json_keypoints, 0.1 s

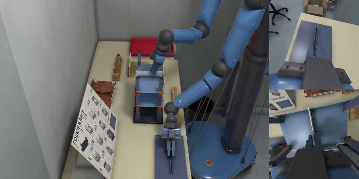R 486 59 263, 25 -4 -97, -14 -99 0, 11. L 451 461 43, 11 74 -66, 99 -14 1, 10. Base. Camera 717 1419 1246, -7 -77 -63, -100 10 0
{"right": {"points": [455.3, 63.1, 379.5, 487.6, 73.9, 263.4, 483.4, 43.5, 263.5]}, "left": {"points": [437.7, 371.9, 122.5, 465.4, 459.1, 43.5, 436.1, 463.2, 43.3]}, "base": [0.0, 0.0, 0.000]}

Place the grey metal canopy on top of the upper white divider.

{"right": {"points": [455.3, 61.7, 395.2, 487.7, 72.7, 279.1, 483.4, 42.2, 279.1]}, "left": {"points": [437.1, 370.7, 141.2, 463.3, 457.7, 62.1, 443.1, 461.2, 61.9]}}
